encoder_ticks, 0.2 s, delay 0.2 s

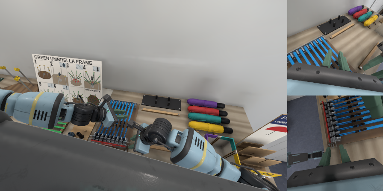R joints 46 10 -70 102 -134 72 -20, 302 121 57, -4 54 -84, 100 7 0, 28. L joints 87 64 -118 121 2 -21 -113, 419 202 96, 55 -53 -64, -72 -69 -4, 21. Torso joints 497. Base. Head 14 49. Camera 116 19 638, 63 16 -76, 25 -97 0
2568,2158,1254,3205,525,2867,1822,28,3033,2776,710,3421,2075,1812,764,21,497,0,0,2048,2211,2609

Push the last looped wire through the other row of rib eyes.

2562,2138,1242,3158,515,2839,1807,28,3033,2776,710,3420,2075,1812,764,21,497,0,0,2048,2210,2608
